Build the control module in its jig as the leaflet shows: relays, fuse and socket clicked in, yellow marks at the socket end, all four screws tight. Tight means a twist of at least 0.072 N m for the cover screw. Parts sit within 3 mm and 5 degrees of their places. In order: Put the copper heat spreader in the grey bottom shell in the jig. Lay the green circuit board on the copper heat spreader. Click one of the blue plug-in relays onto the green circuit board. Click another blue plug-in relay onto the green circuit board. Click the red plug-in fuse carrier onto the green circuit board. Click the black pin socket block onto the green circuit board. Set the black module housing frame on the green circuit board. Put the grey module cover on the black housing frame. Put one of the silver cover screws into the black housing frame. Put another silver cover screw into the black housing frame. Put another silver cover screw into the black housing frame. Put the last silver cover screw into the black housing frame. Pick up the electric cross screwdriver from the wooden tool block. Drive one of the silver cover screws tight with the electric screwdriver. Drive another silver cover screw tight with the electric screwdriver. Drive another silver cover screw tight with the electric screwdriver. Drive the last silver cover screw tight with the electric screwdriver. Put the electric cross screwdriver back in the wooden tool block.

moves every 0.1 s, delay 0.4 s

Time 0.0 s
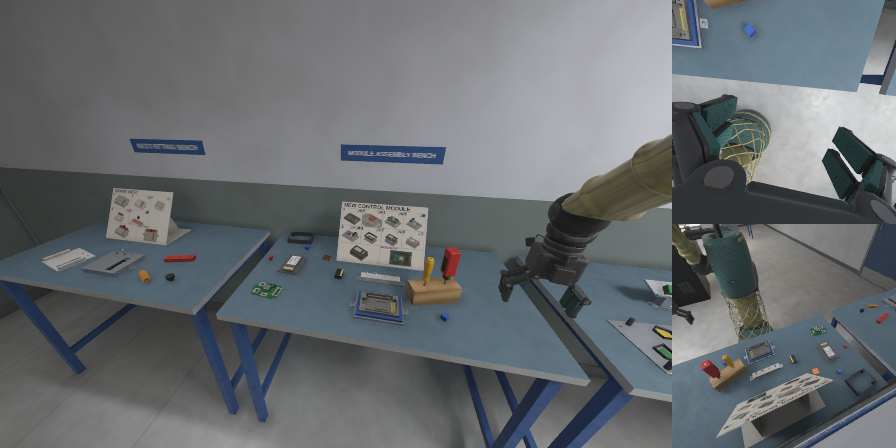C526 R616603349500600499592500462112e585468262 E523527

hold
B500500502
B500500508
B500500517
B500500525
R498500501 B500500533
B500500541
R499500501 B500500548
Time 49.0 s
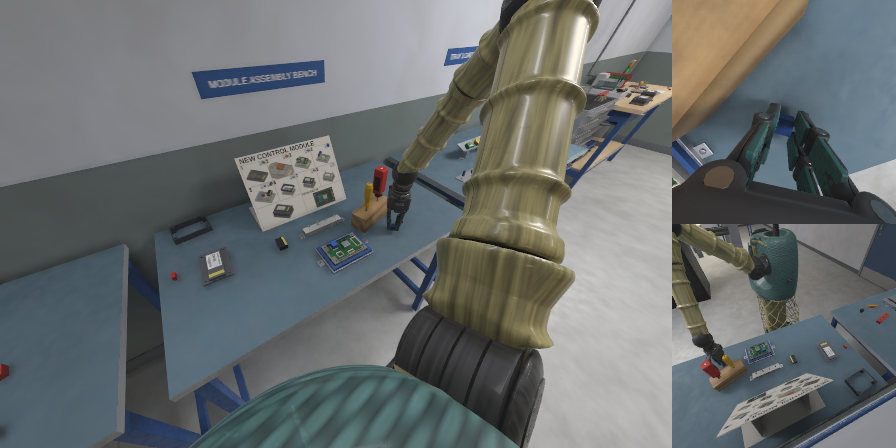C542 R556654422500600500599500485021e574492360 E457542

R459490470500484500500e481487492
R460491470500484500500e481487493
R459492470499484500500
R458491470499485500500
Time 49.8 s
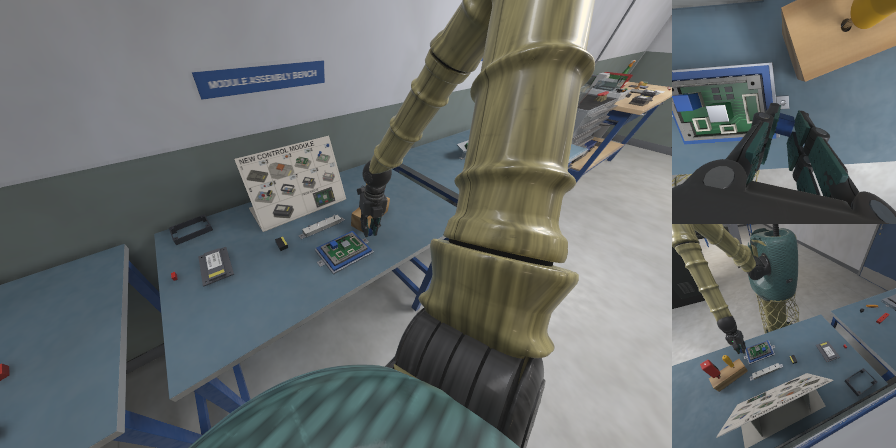C542 R527644400500600500597500525021e558480354 E457542

R477507483499491501500
R486515491500496501500
R493514496
R498510498
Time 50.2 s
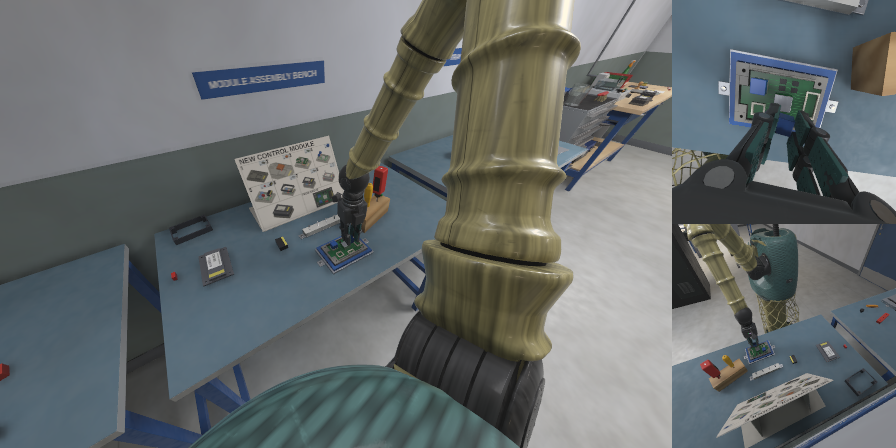C542 R509641388500600500588500547021e547475350 E457542

R500505499
R500503500
R500502500
R500502500
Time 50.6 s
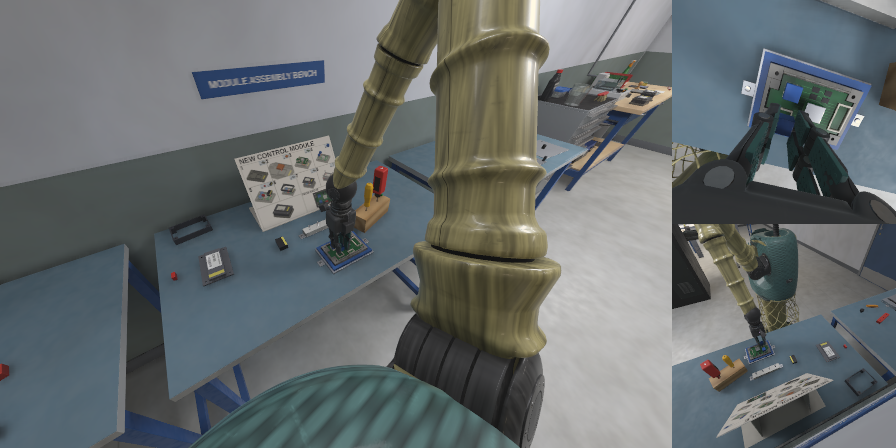C542 R502645382500600500584500555021e538476352 E457542

hold
hold
hold
hold
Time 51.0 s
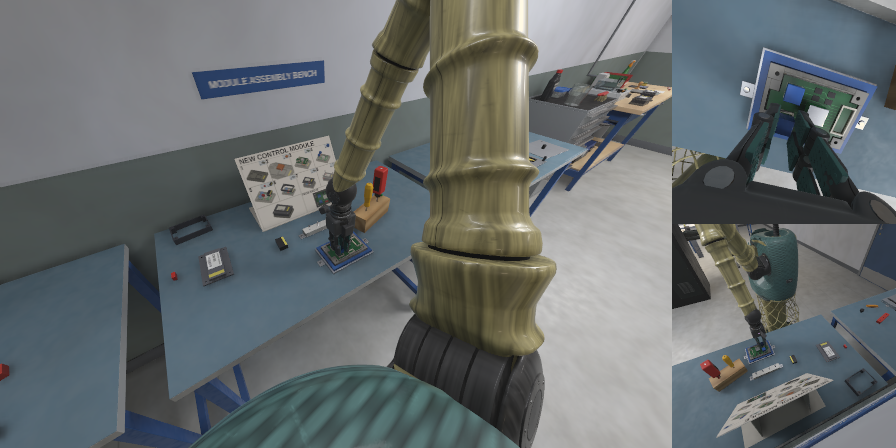C542 R502647382500600500584500555021e537477354 E457542

hold
R501503500499499500500
R501506500
R501507501499500500500
R500505500
hold
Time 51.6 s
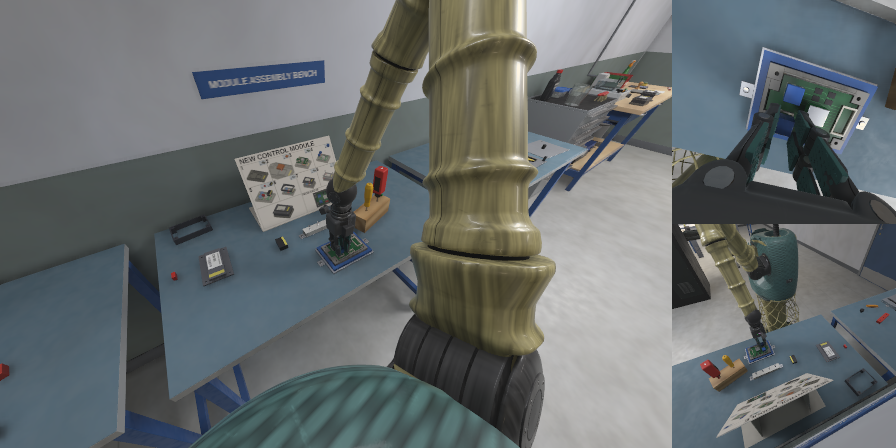C542 R502647382500600500584500555021e536477354 E457542

hold
hold
R500505500
R500508500
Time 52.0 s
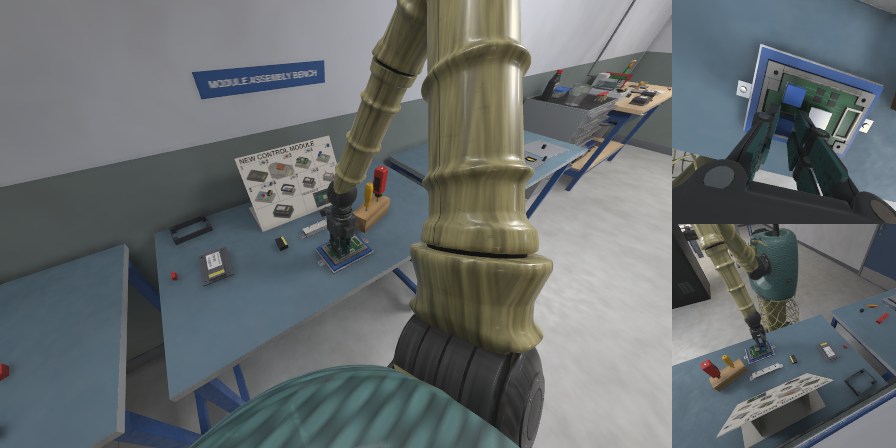C542 R502650382500600498584501555021e537480357 E457542

R500510500
R500511500
R499510500
hold
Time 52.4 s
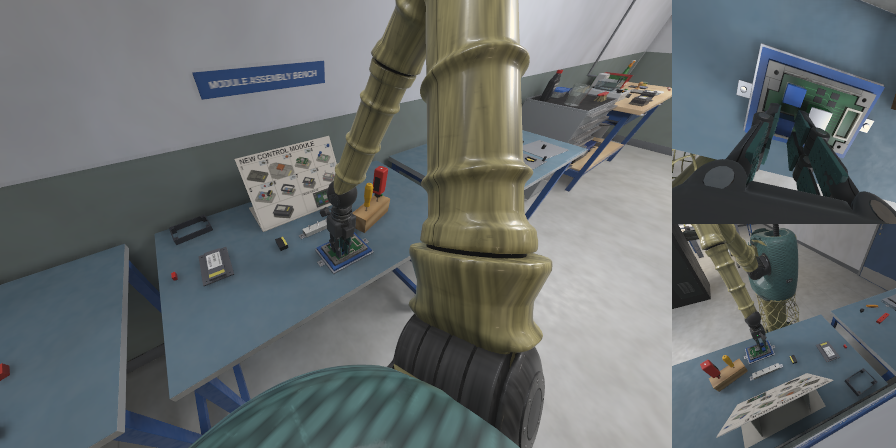C542 R502650383500600499583501555021e536480357 E457542

hold
R500504500
R500498500499500501490
R500497500
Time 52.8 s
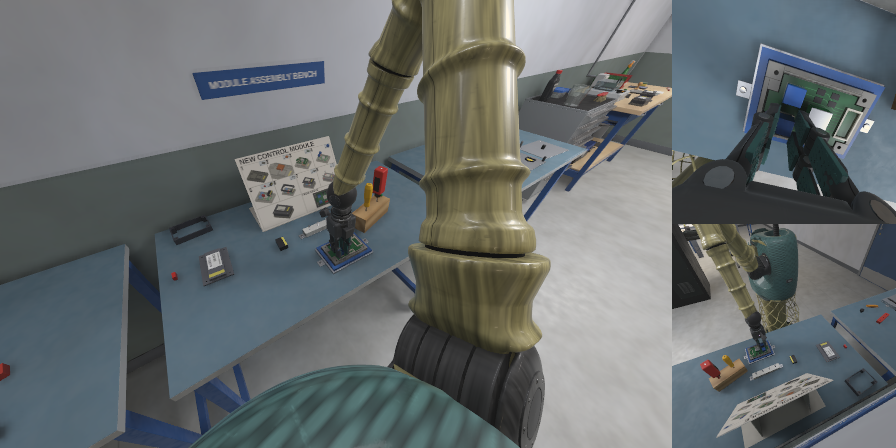C542 R502650383500600499583501555021e535480358 E457542

hold
hold
hold
hold
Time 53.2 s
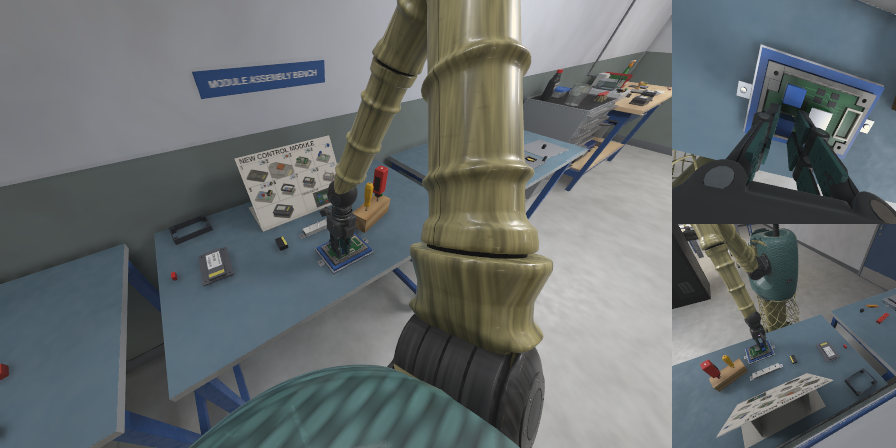C542 R502650382499600498583502555021e538480356 E457542

hold
hold
hold
hold
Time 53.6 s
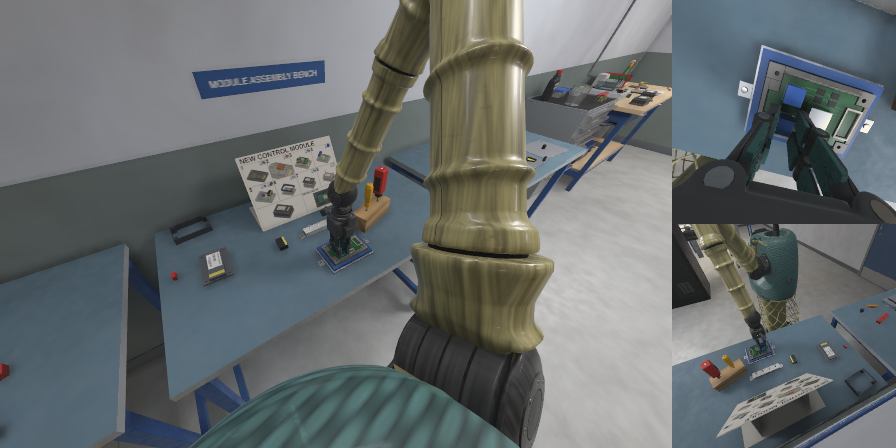C542 R502650383499600498583502555021e538480357 E457542

R500501499
R500502499500500500510
R500501500500500500507
hold
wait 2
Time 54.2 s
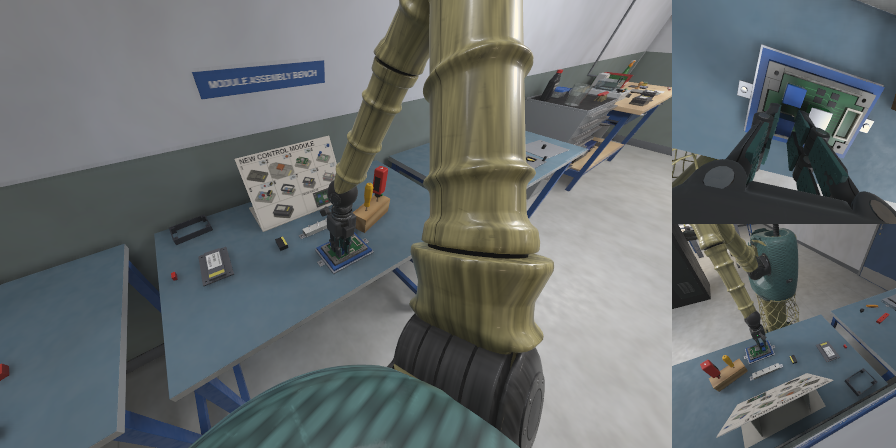C542 R502650382499600498583502555021e538480357 E457542

hold
hold
hold
R499501500
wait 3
R500489499
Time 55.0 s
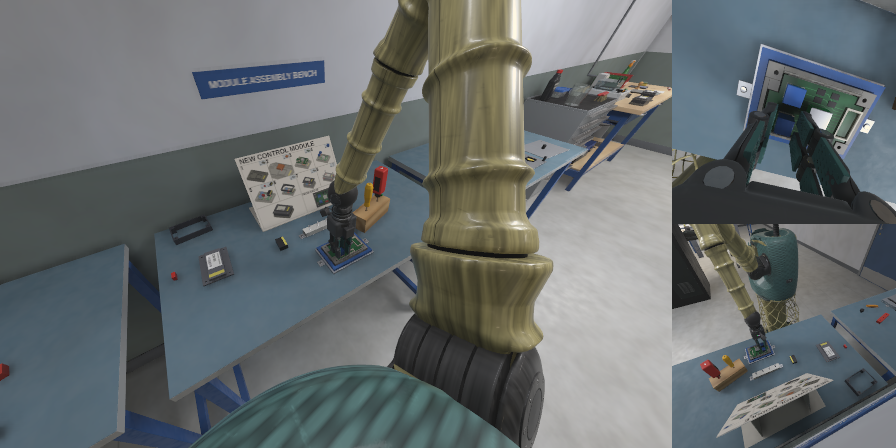C542 R502650383499600498583502555028e538480357 E457542

R497479499500499500520e516489487
R484481497500495500500e506492491
R468490495500490499500e490498498
R457497495500486499500e479503504
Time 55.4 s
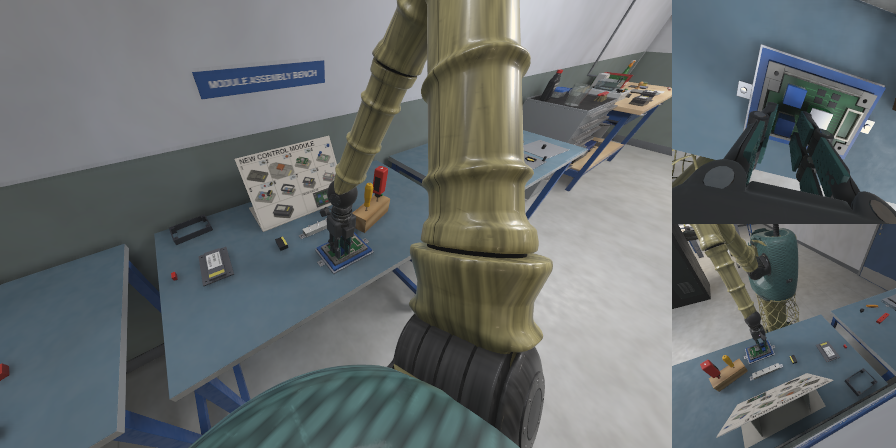C542 R502650383499600498584502555028e537480357 E457542

R451501494500484500500e474506507
R450502492500483501500e472508509
R449502492500483501500e473510509
R449502492500484501500e474511509
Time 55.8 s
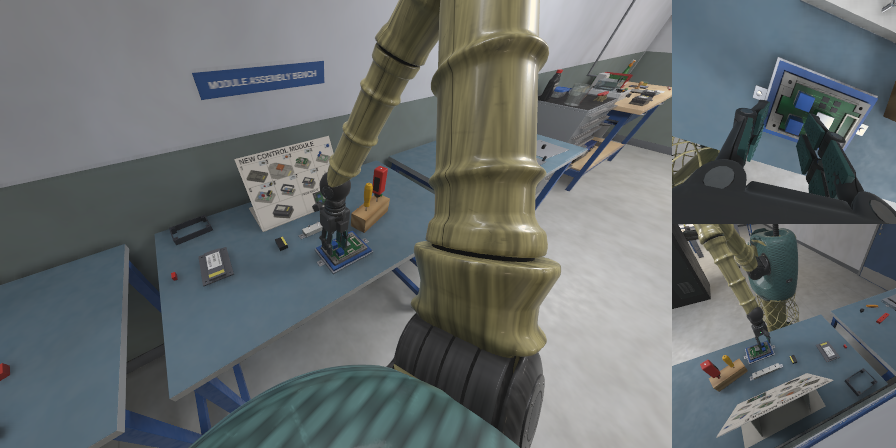C542 R495643382500600498579501561048e538477354 E457542

R448502493500484501500e474512509
R448502492500483501500e473513508
R448502492501483501500e474514508
R449502493501483501500e474515508
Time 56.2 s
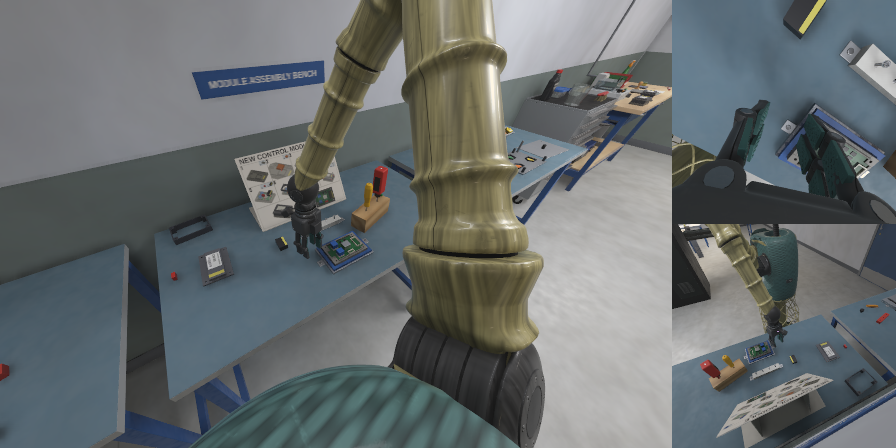C542 R473644379500600498561501579048e525480357 E457542

R449502493500483501500
R449502493500484501500
R449502493500484500500
R450502492500483500500
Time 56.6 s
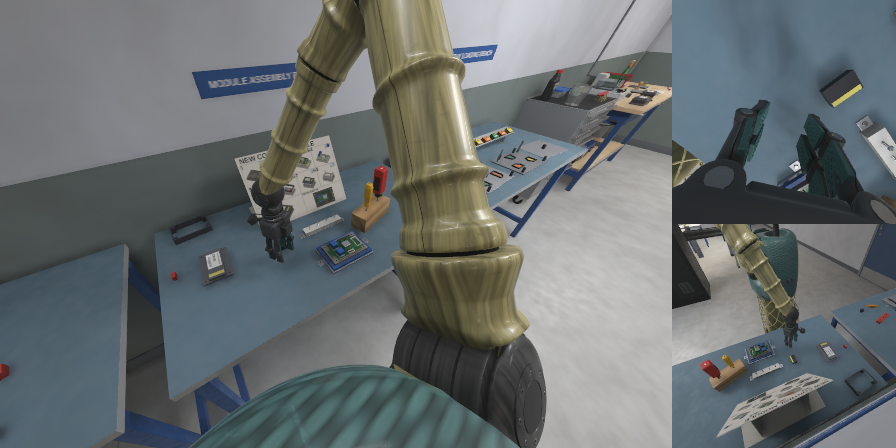C542 R447645375501600499535500594048e510487361 E457542

R450502493500483501500e476520507
R450502493500484501500e475521507
R450502493500484501500e473521504
R449502493500483501500e472521502
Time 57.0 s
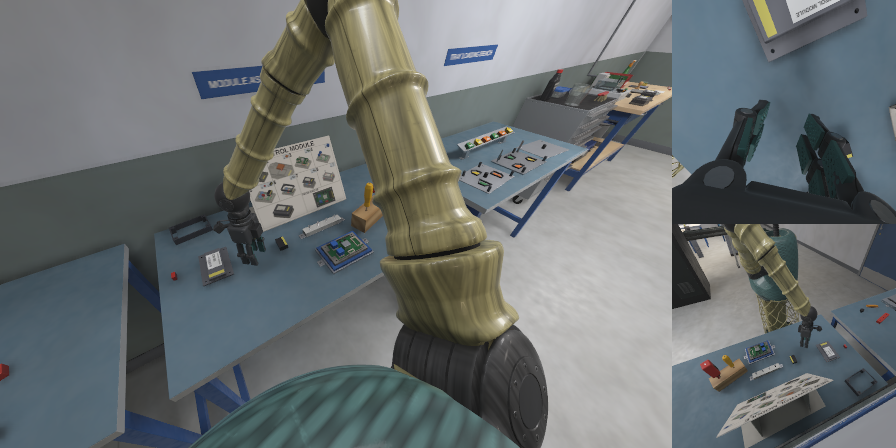C542 R427646372501600499514501599048e500493362 E457542

R449502493501483501500e471522501
R449502493501484501500
R451502493500484501500
R454502494500485501500
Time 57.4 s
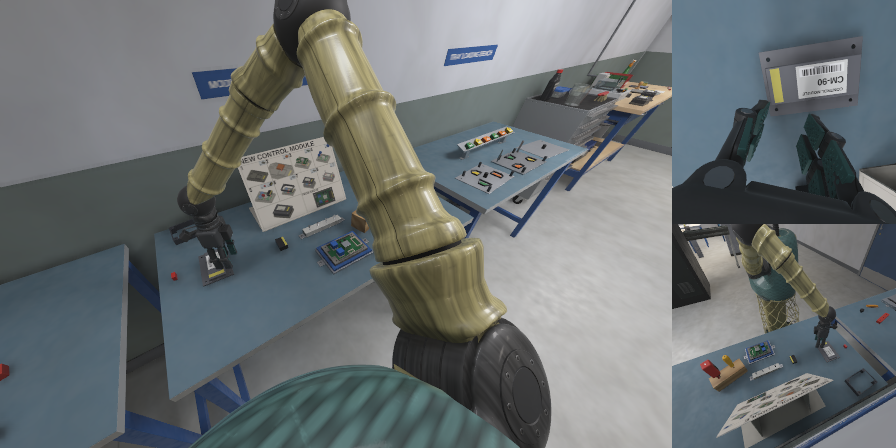C542 R405647369501600499488501599048e487502364 E457542

R460502494501487501500
R468501495501490501500
R477501497500492501500e488514500
R485500497500495501500e493510501
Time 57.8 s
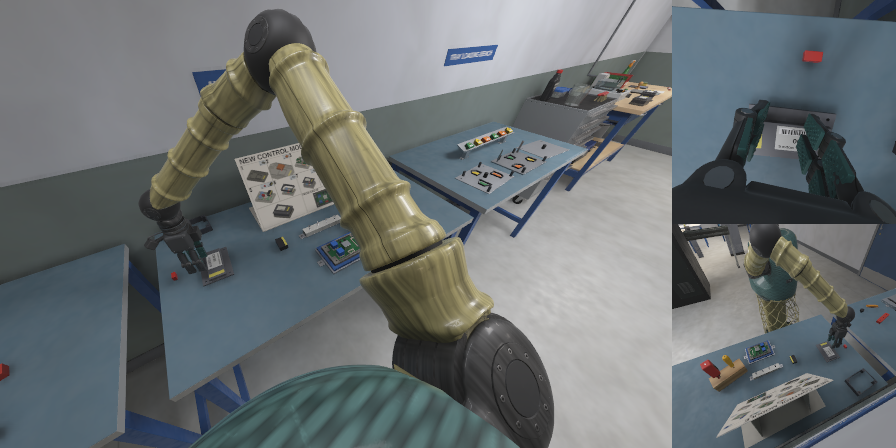C542 R383648366501600499463501593048e474512364 E457542

R493501499500498501500
R496500499500499501500
hold
hold
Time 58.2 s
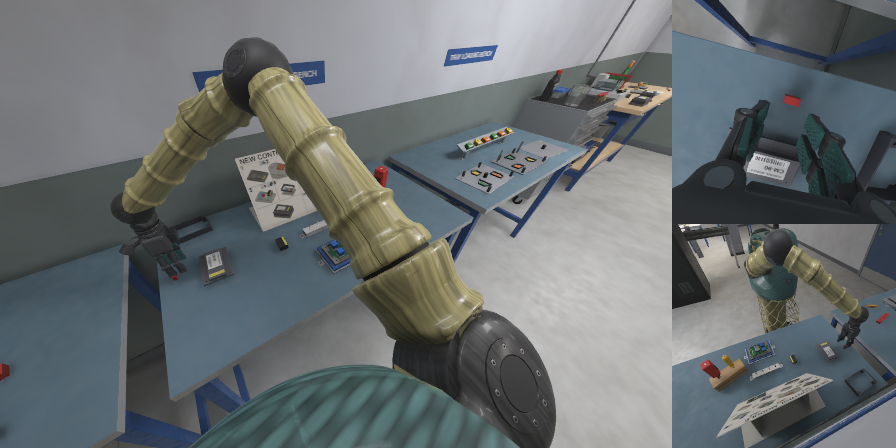C542 R368648364501600500448501585048e465520363 E457542

R501499501
R501499501
hold
R500501500
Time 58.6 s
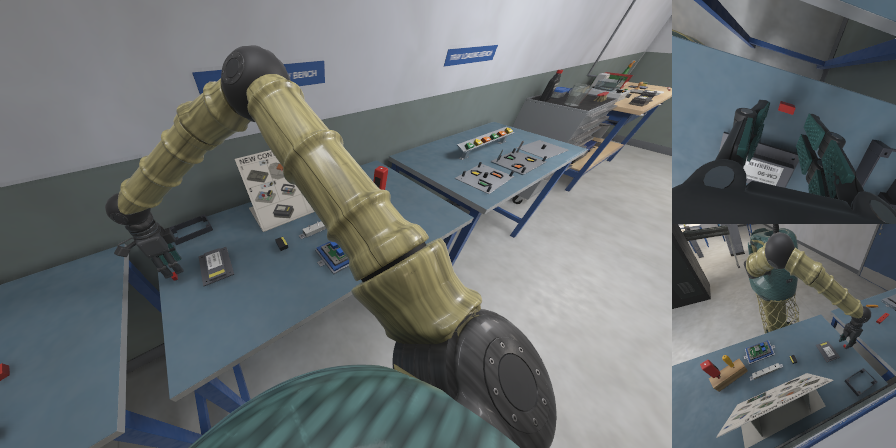C542 R365649363500600500446500584048e464522363 E457542

R500509500
R500516500501501500500
R500518500
R500515500
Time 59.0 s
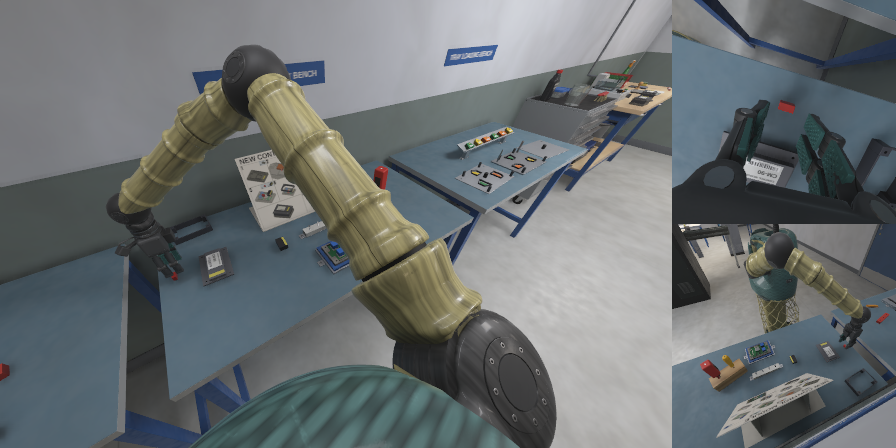C542 R366649364500600500446500584048e464521363 E457542

R501512500
R501508500
hold
hold
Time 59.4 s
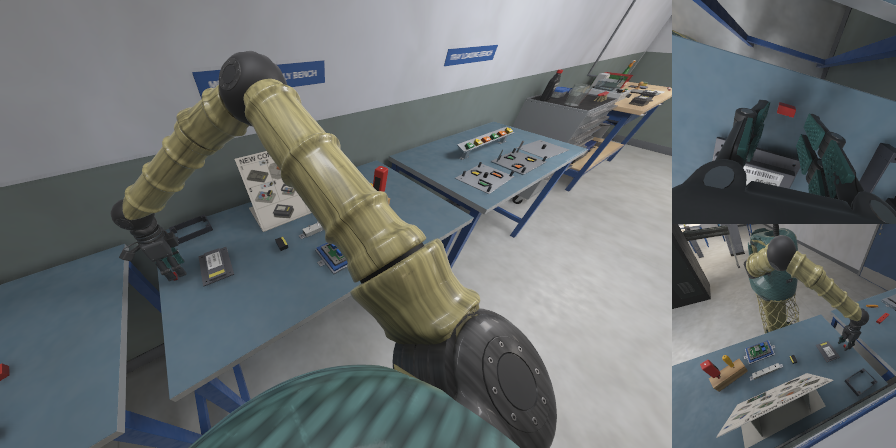C542 R366655364500600500447500585048e461525363 E457542

R499500499500500500467
hold
R500500500
hold
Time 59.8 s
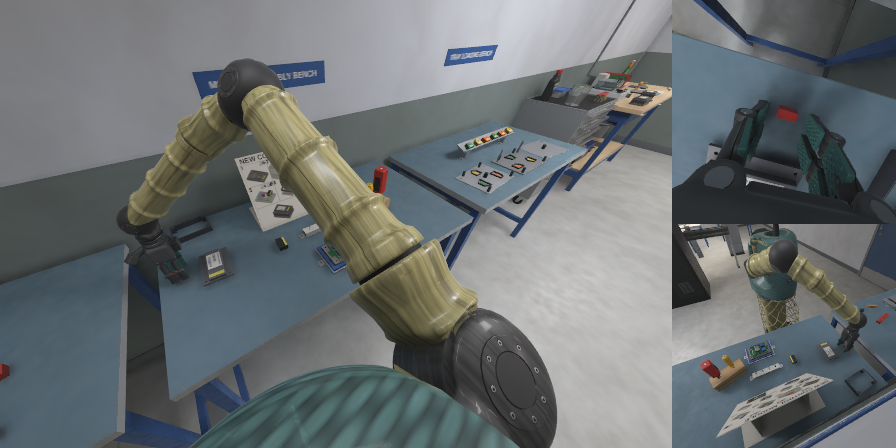C542 R366658364500600501447500585048e461526363 E457542

hold
hold
R502488500500501500492
R507478500500502500500
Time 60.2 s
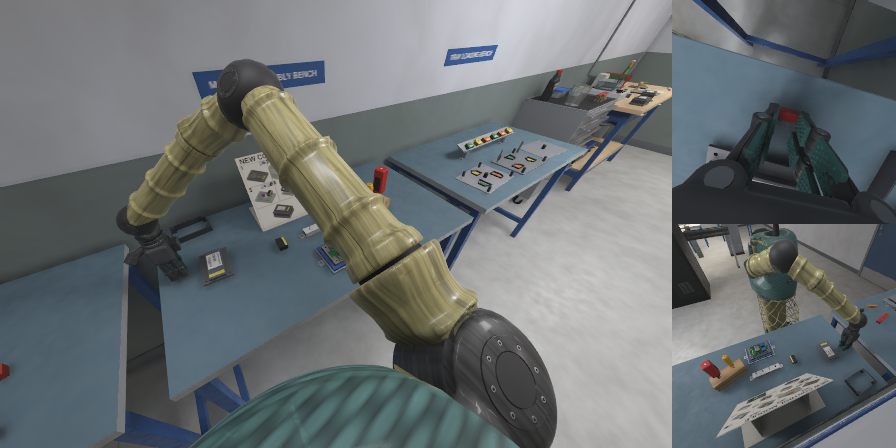C542 R366658364500600500447500585023e461526363 E457542

R524479502500507500500e522479504
R542488504500512500500
R550492507499515500500
R553492507499516499500
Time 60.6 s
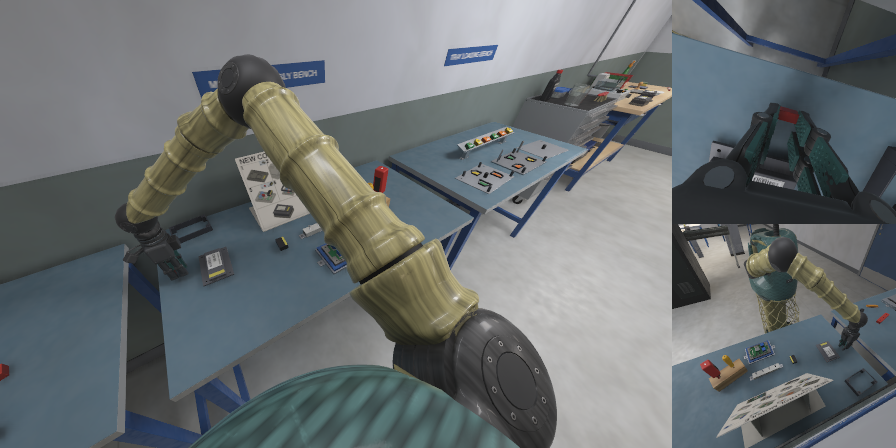C542 R367653364500600501448499585023e463522362 E457542

R554492506499516499500
R555493506500516499500e535474501
R555493508500516499500
R555493508500516499500
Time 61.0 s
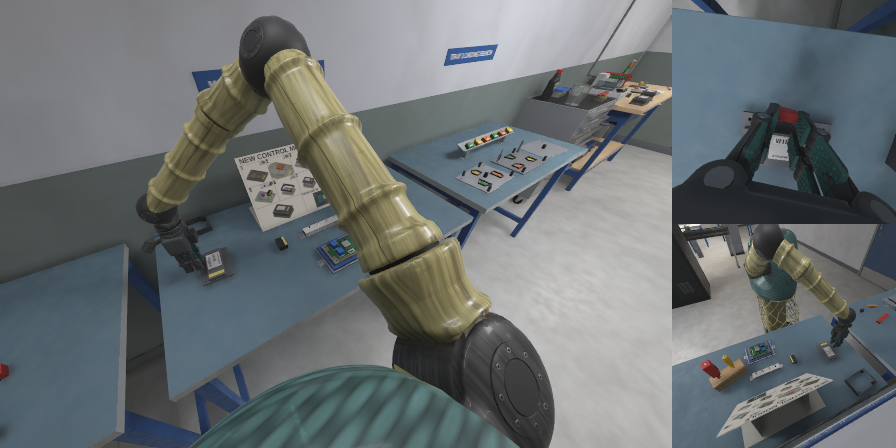C542 R388649366499600500467499594023e477510364 E457542

R554493507499517499500
R554492506499517499500
R554492507500516499500e535479495
R555493507500516499500
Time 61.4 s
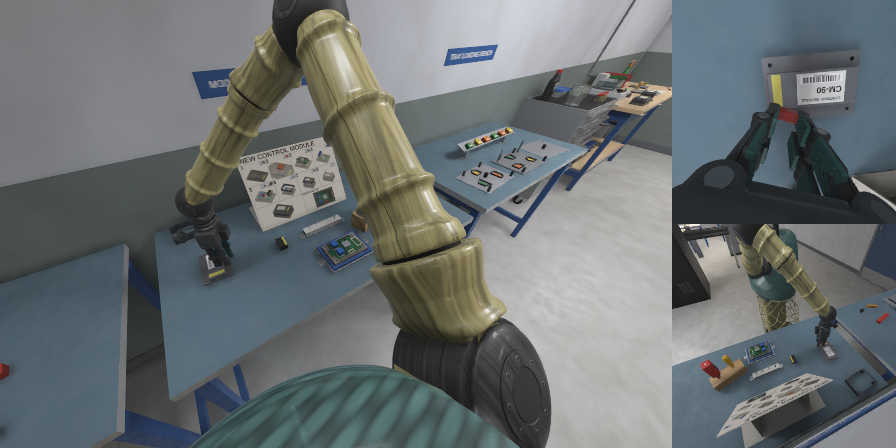C542 R409646369499600501488499599023e489501364 E457542

R555493507500516499500
R554493507500516499500
R554493507500516499500e534484491
R554493507500516499500e536485490
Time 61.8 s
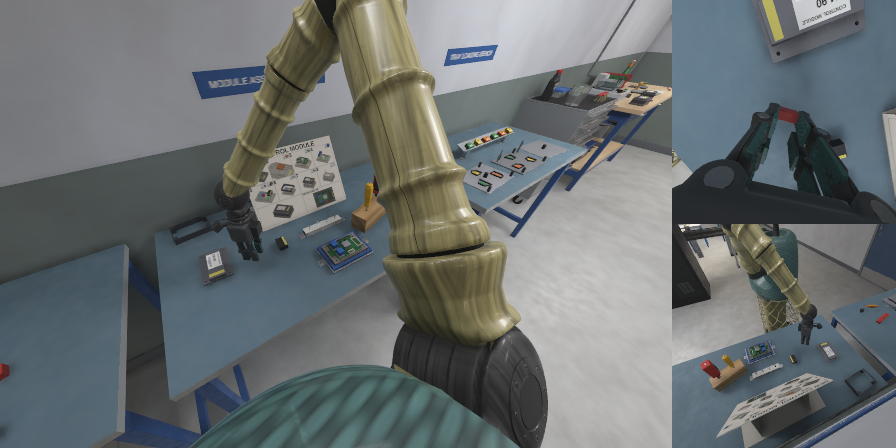C542 R433643372499600500514500599023e504491362 E457542

R555493508500516499500e535485488
R555492507500516499500e534486487
R554493507500516499500e534487487
R555495507500517499500e532489486
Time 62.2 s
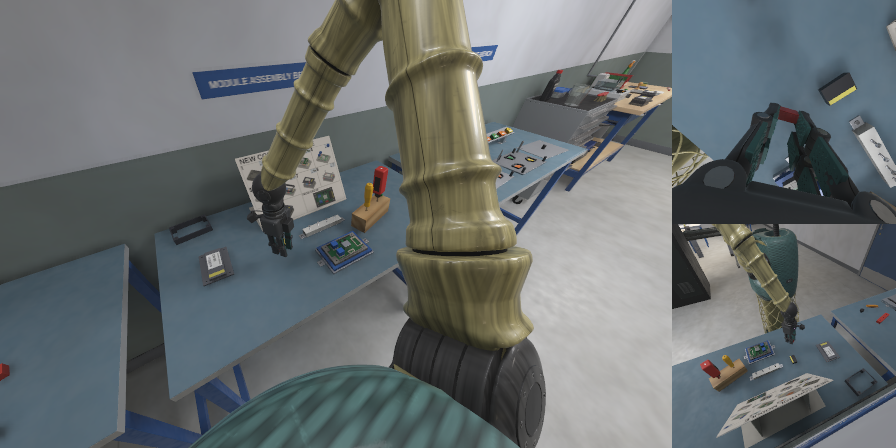C542 R457640375499600500538500593023e520483358 E457542

R555500508500517499500e528492488
R554505508500516499500e522495492
R551511508500516498500e514499497
R547516507500515498500e507502501
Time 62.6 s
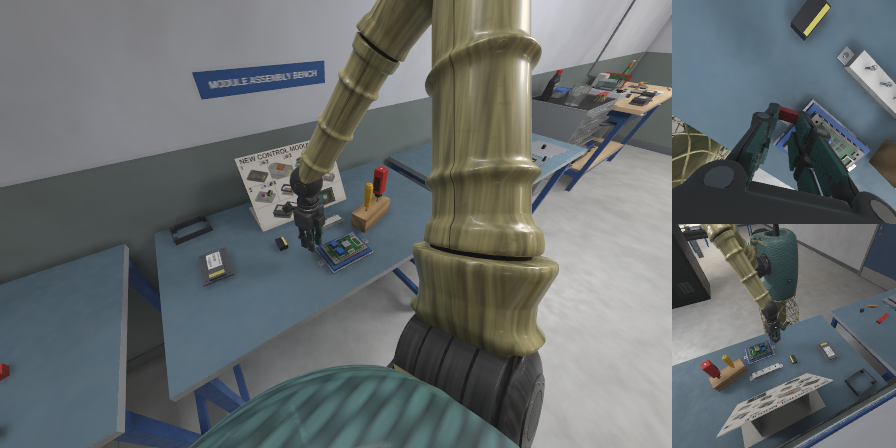C542 R484637379499600500562501578023e541475352 E457542

R537517506501512499500e501504504
R527516504501508499500e496505507
R515514502500504499500e490505508
R505511501e489505507
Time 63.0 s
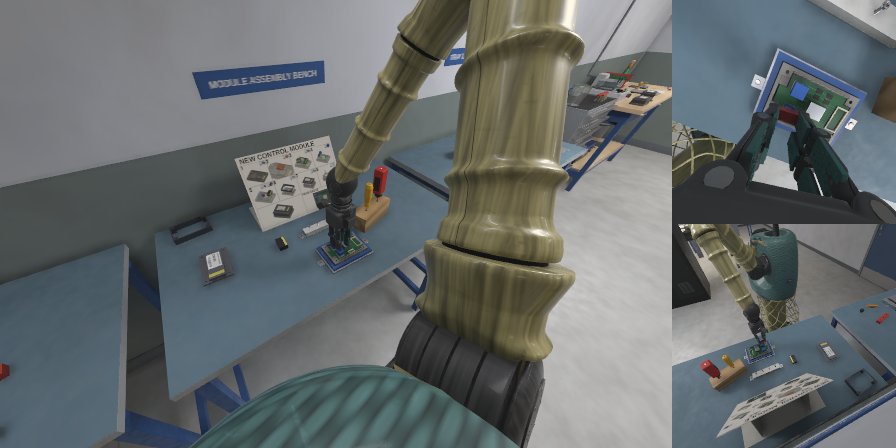C542 R507641382500600499579501561023e550475350 E457542

R501507500e491503505
R500504500e495502503
R500502500e497501502
R499501500e499501501
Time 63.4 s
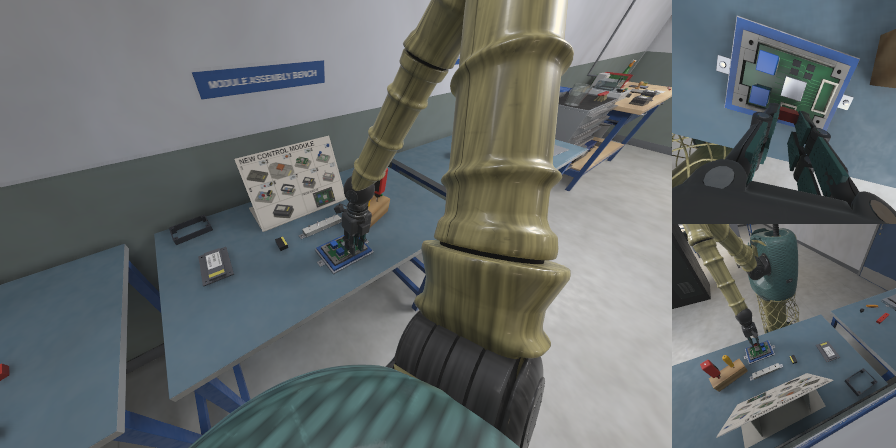C542 R514648383500600499584500555023e547478354 E457542

Re499500501
hold
hold
hold
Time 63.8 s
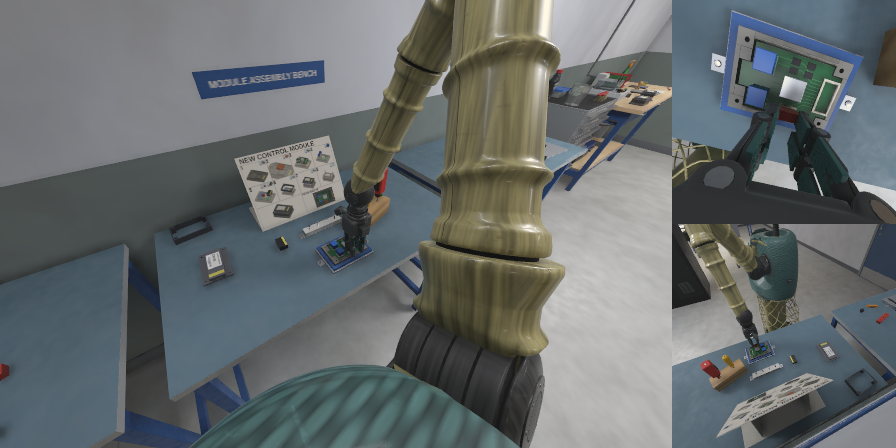C542 R514649383500600500584500555023e546478355 E457542

hold
hold
hold
R501499499
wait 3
R500502500500500499500
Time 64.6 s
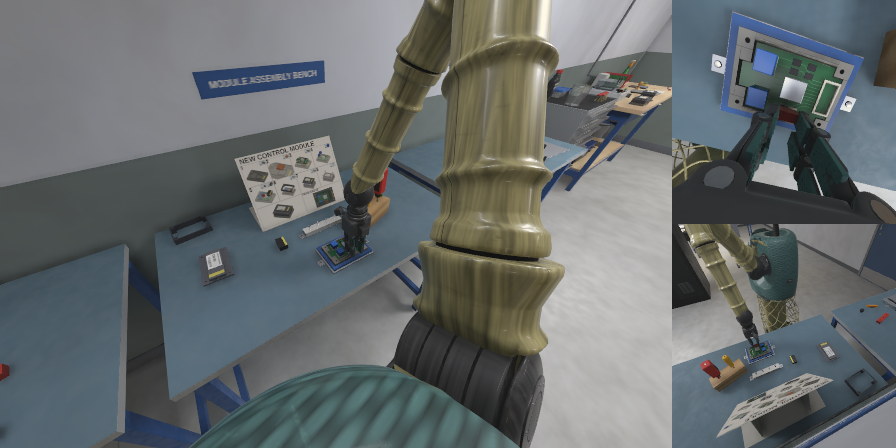C542 R514649383500600500584500555023e546479355 E457542

R501504499499500499500
R500505499499500499500
R500505499
Re500503503
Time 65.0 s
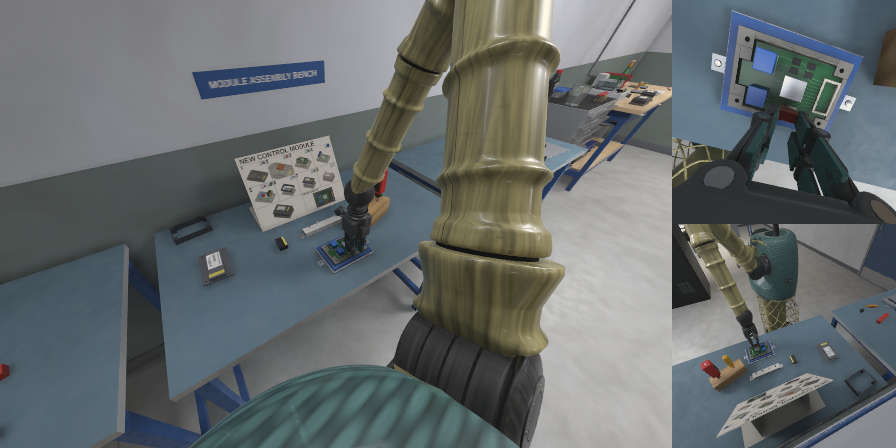C542 R515649383501600499584500555023e545479355 E457542

R500503500
hold
hold
R500504500
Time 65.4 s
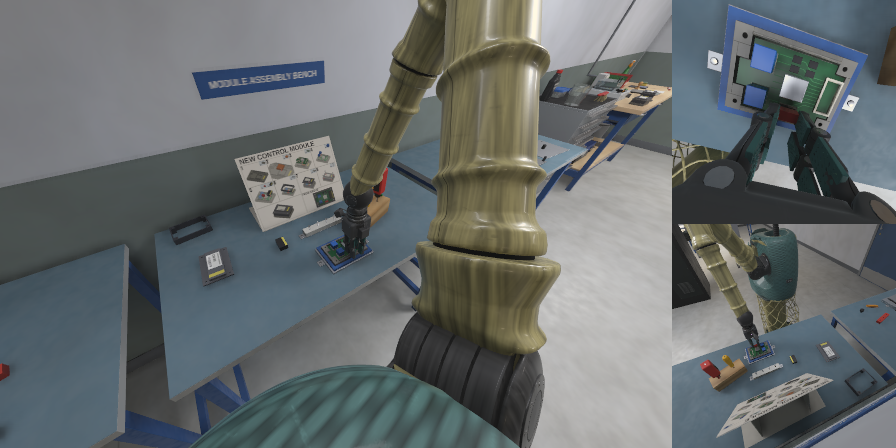C542 R515651383502600499584499555023e544479356 E457542

R500507500
R500508500
R500510500
hold
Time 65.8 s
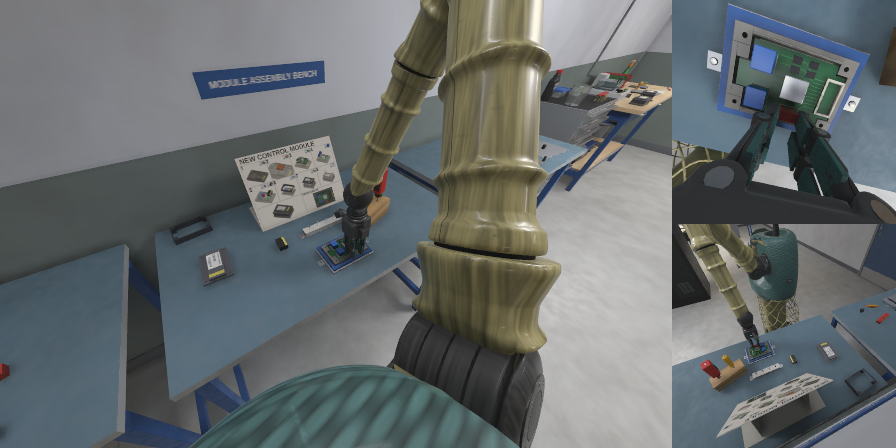C542 R515651383501600499584500555023e545480357 E457542

hold
R500503500
R500498500
R500498500
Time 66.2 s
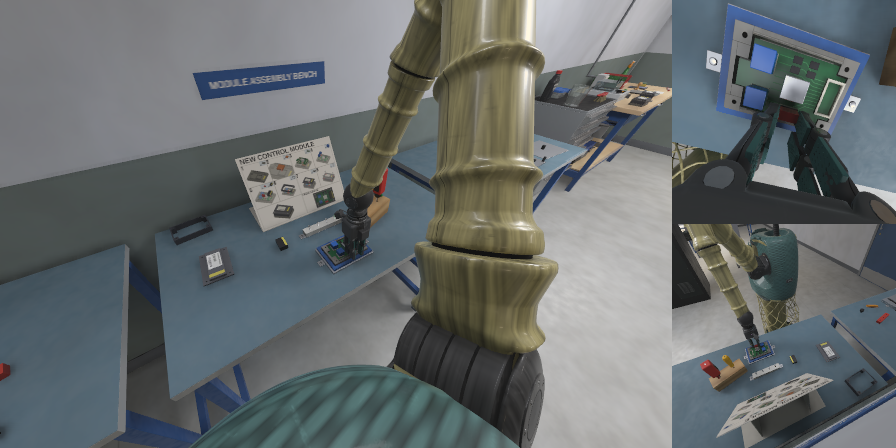C542 R515652383501600500584499555023e543480358 E457542

hold
R501499500
hold
hold
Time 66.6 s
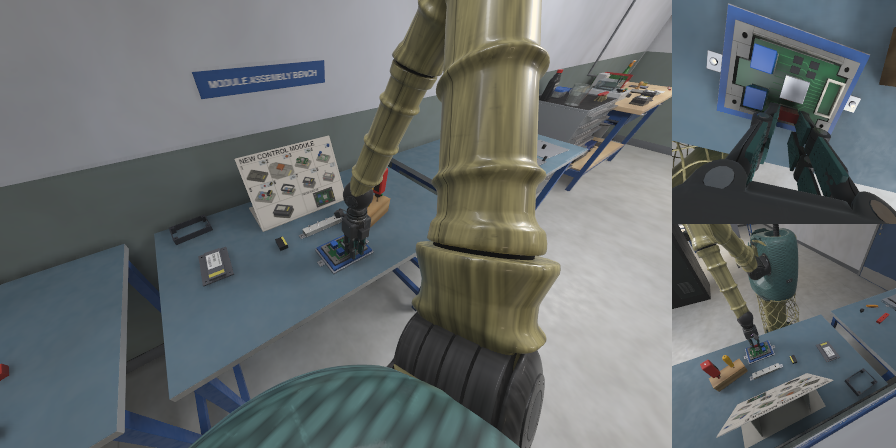C542 R515651382501600499584500555023e544480356 E457542

R501500500
R501501500500500500510
R501501500500500500509
hold
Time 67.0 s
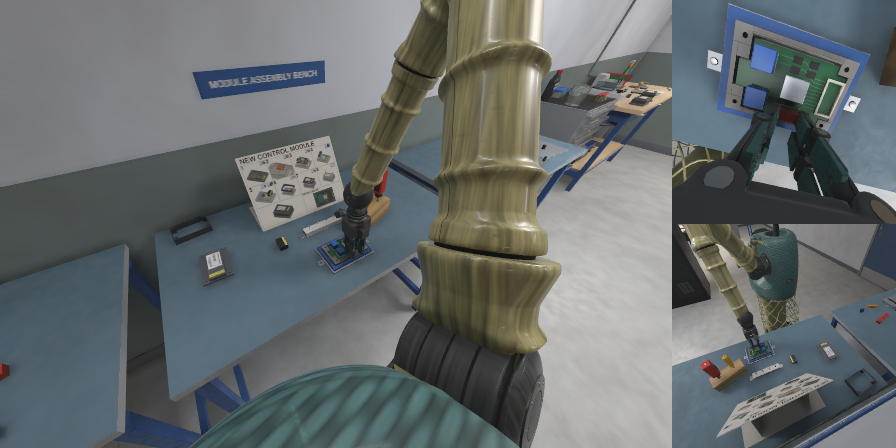C542 R515651383501600498583500555023e545480357 E457542

hold
R498499499
hold
hold
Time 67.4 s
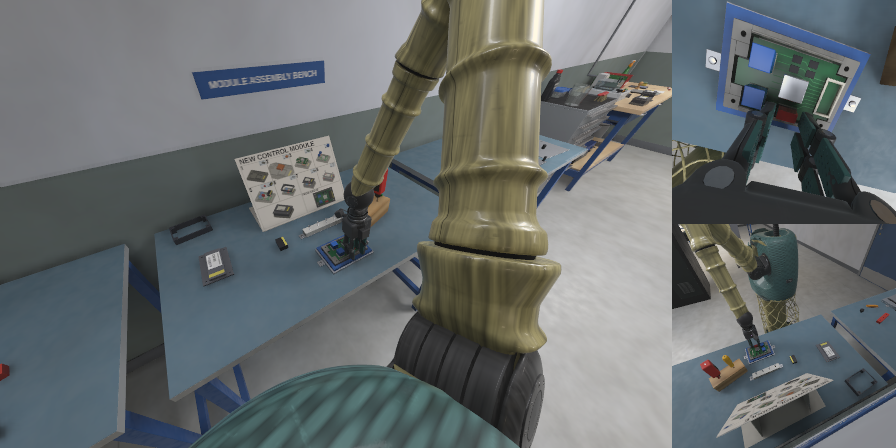C542 R515652383501600498583500555032e545481357 E457542

hold
R499489499
R497478500
R486476502
R473483506500501500524
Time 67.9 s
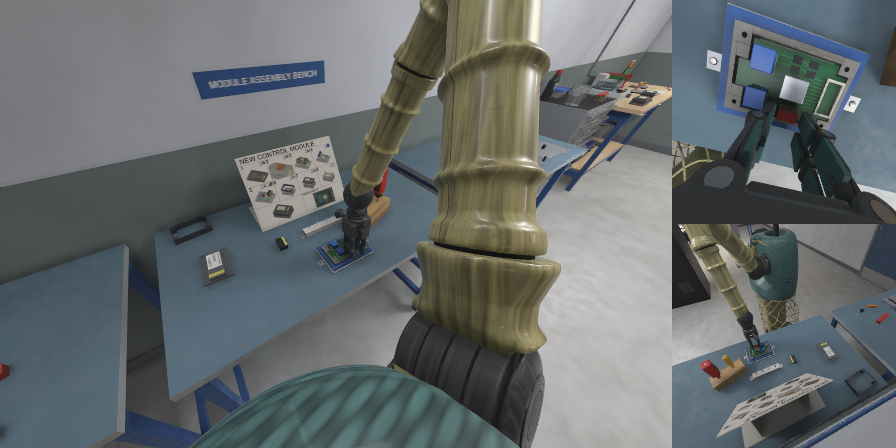C542 R515651383501600498583500555032e545480357 E457542

R461494510e480502504
R453502512500501500500e470508512
R449505512501501500500e466510514
R449505511501501501500e466511513
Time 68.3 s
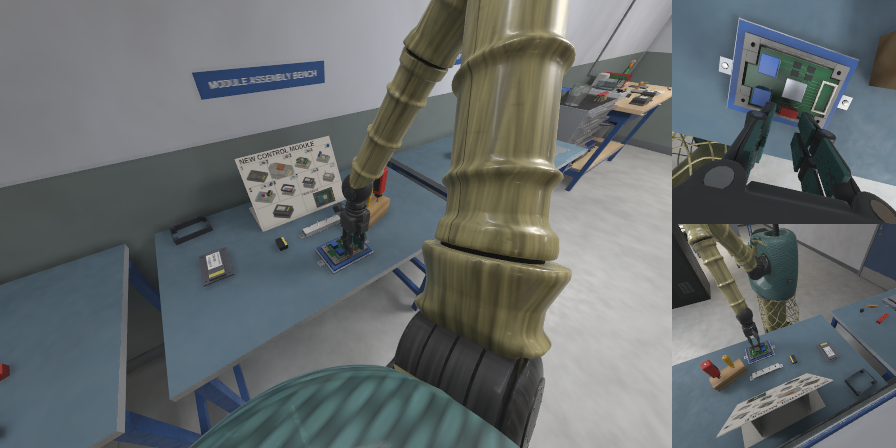C542 R512644383501600499583500555032e549477353 E457542

R449504512e467512511
R448504513501501501500e467513511
R447505512
R448505511
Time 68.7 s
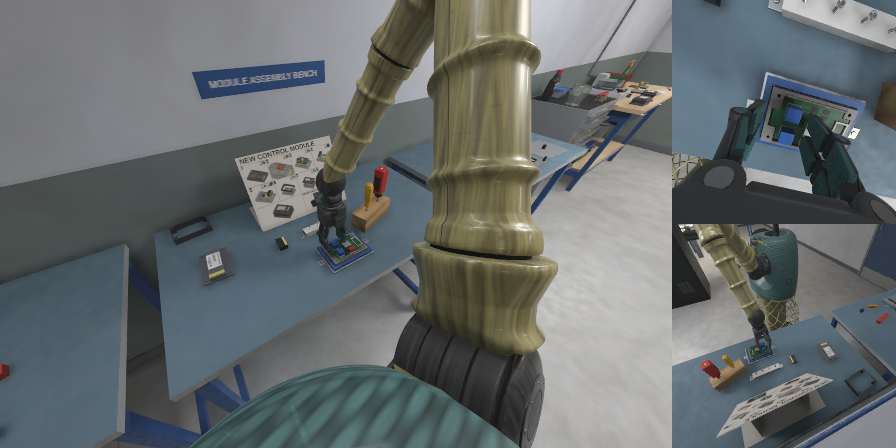C542 R493644388502600499584499554056e537479356 E457542

R453504510500501501500
R458503510501501502500
R467502508
R476502506
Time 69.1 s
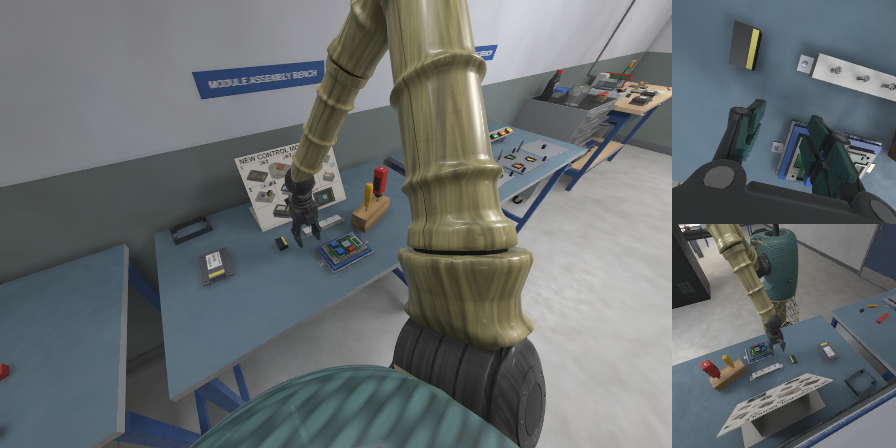C542 R467646394502600500585499552056e517486361 E457542

R485501504
R492501502
hold
R498499500
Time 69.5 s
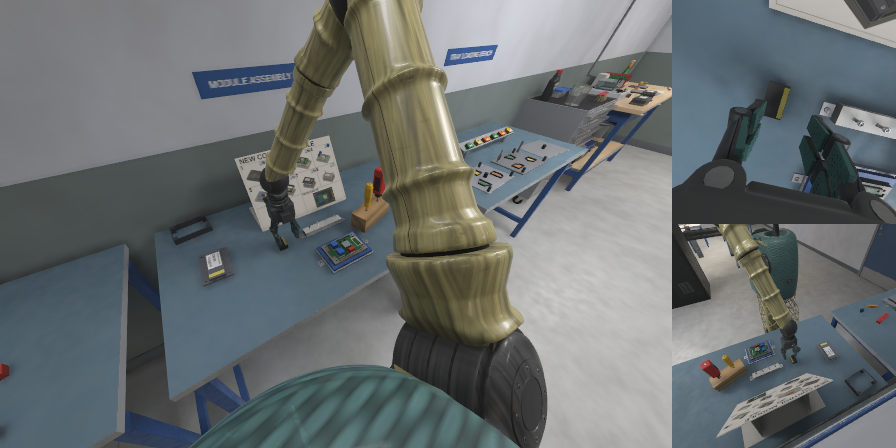C542 R451648397501600500586499552056e509490363 E457542

hold
R500500500500501500500
hold
R501500499
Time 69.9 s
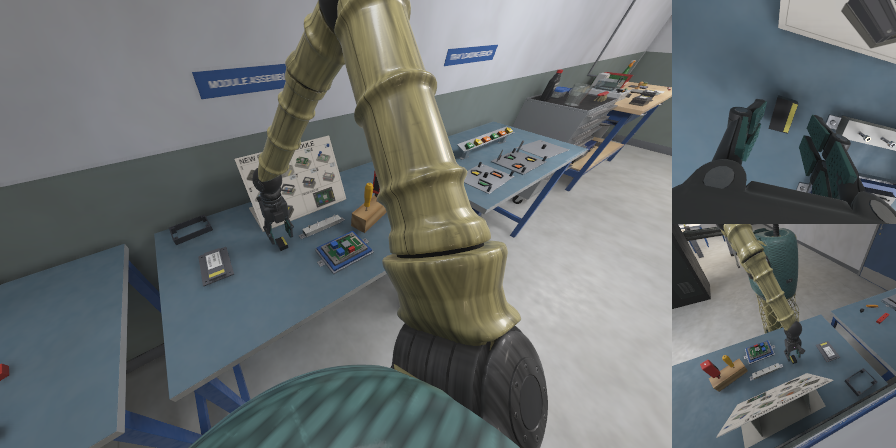C542 R447648399500600500586500552056e506491363 E457542

R500501499
R500508500
R499516500e496511508
R499519500e495513509
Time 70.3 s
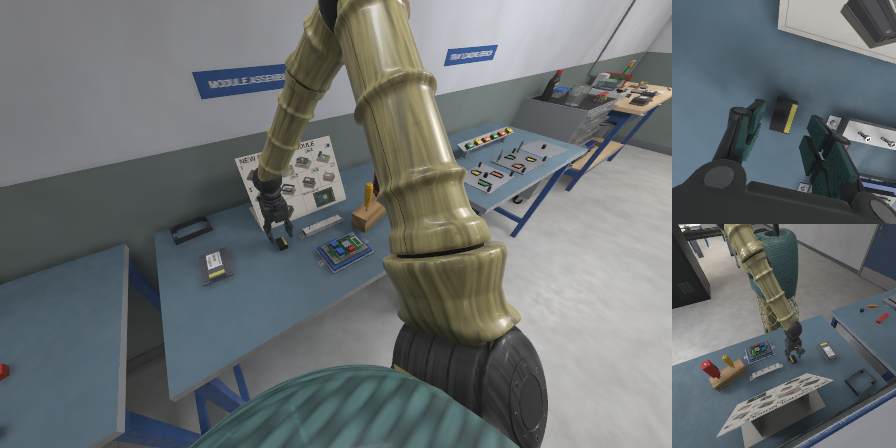C542 R447648399500600500586500551056e506491363 E457542

R500517500e493510506
R500512499e494507504
R500507499e496505503
R500503500e498502501
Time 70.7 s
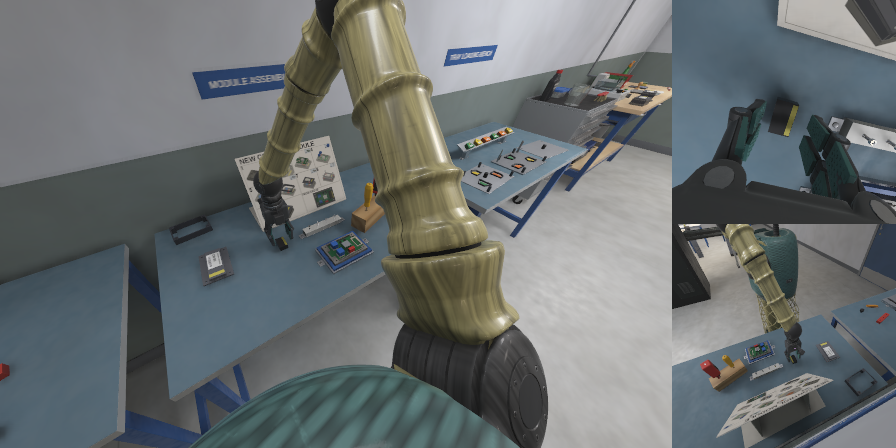C542 R447652399500600500586500551056e505494365 E457542

Re499501500
hold
R500500499500500500467
hold
